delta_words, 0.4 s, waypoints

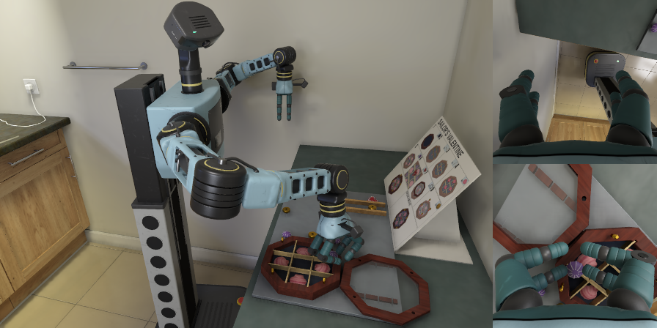R 201 607 658, 11 97 -21, -90 1 -43, 13, tips 19 -15 107, 19 14 107, -19 18 108, -19 -18 108. L 134 441 1352, 0 100 0, -11 0 -99, 112, tips 19 66 131, 19 -66 131, -19 -66 131, -19 66 131. Base. Camera 662, -2 44 90, 100 4 0

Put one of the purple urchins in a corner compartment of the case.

R left 45 down 9 near 42 ccw 3 tipleft 1 close 1t500500500i500499500m500497498r500504498 L right 0 tipaway 0 close 1t500500500i500500501r500500500 B500500500
